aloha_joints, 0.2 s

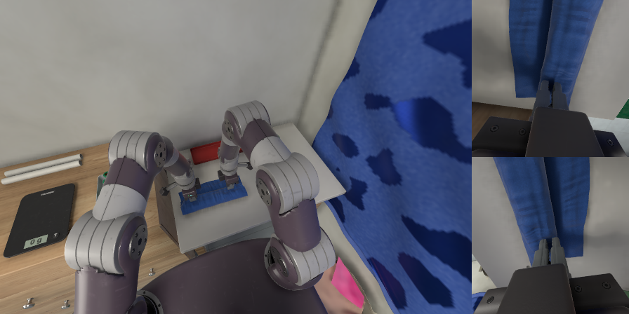R joints -5 38 35 88 0 19 -84, 441 -154 51, -1 0 -100, 100 -2 -1, 8. L joints -25 50 16 92 0 21 -67, 440 16 53, 1 0 -100, -100 3 -1, 8. Torso joints 736. Base. Head -20 52. Camera 14 -26 828, 58 -21 -79, -34 -94 0
[-0.429, 0.878, 0.278, 1.612, -0.001, 0.360, -1.170, 0.09, -0.092, 0.671, 0.603, 1.534, 0.001, 0.339, -1.460, 0.09, 0.736, 0.000, 0.000, 0.000, -0.350, 0.908]

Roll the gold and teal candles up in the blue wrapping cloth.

[-0.451, 0.835, 0.309, 1.675, -0.002, 0.310, -1.147, 0.10, -0.098, 0.621, 0.639, 1.601, 0.001, 0.289, -1.454, 0.10, 0.737, 0.000, 0.000, 0.000, -0.349, 0.908]
